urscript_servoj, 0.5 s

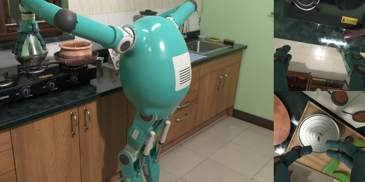R joints 64 114 -79 106 106 -63 69, 316 -548 97, 0 1 -100, 44 -90 -1, 28, tips 0 -23 130, 12 21 131, -12 22 131. L joints 34 111 -11 96 -68 99 -79, 353 509 298, 0 0 -100, 0 -100 0, 126, tips 0 75 145, 12 -74 147, -12 -74 147. Torso joints 475. Base. Camera -912 1399 661, 54 -76 -36, -81 -59 3
servoj([1.1110, 1.9827, -1.3707, 1.8497, 1.8456, -1.0931, 1.2038]) # right
rq_move(199) # right
set_thumb([0.000, -0.023, 0.130]) # right
set_index([0.012, 0.021, 0.131]) # right
set_middle([-0.012, 0.022, 0.131]) # right
servoj([0.5955, 1.9442, -0.1997, 1.6750, -1.1820, 1.7324, -1.3711]) # left
rq_move(0) # left
set_thumb([0.000, 0.075, 0.145]) # left
set_index([0.012, -0.074, 0.147]) # left
set_middle([-0.012, -0.074, 0.147]) # left
set_torso([0.475])
set_base([0.000, 0.000, 0.0000])

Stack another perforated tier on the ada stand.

servoj([1.0360, 1.9163, -1.4081, 1.8940, 1.6625, -0.9506, 1.3544]) # right
set_middle([-0.012, 0.022, 0.130]) # right
servoj([0.5946, 1.9471, -0.2013, 1.6753, -1.1797, 1.7296, -1.3723]) # left
set_base([0.000, 0.000, -0.0001])
